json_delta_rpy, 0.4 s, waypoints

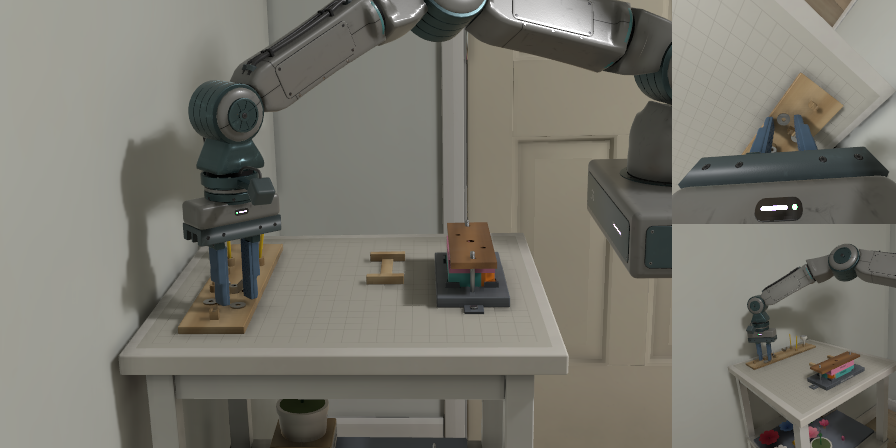R 668 321 850, 1 0 -100, 77 64 1, 29. Base. Camera 439 1438 1242, 9 -96 -26, -100 -8 -4

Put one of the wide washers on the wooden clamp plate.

{"arm": {"position": {"x": 0.1, "y": 0.3, "z": -8.3}}}
